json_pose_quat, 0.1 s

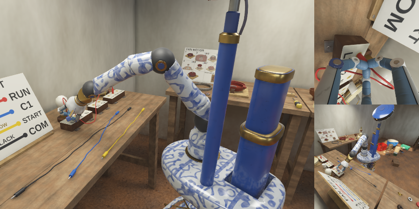R 601 384 70, 72 17 -67, 65 17 74, 1, tips 0 -6 130, 8 5 133, -9 5 133. Base. Camera -370 763 542, 64 -66 -39, -71 -70 3
{"arm": {"position": [0.601, 0.384, 0.070], "rotation": [0.254, 0.561, 0.723, 0.315], "gripper": 0.001, "thumb": [0.000, -0.006, 0.130], "index": [0.008, 0.005, 0.133], "middle": [-0.009, 0.005, 0.133]}, "base": [0.000, 0.000, 0.000]}

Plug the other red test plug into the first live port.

{"arm": {"position": [0.602, 0.384, 0.073], "rotation": [0.254, 0.560, 0.723, 0.314], "gripper": 0.005, "thumb": [0.000, -0.016, 0.132], "index": [0.012, 0.007, 0.131], "middle": [-0.012, 0.007, 0.131]}}
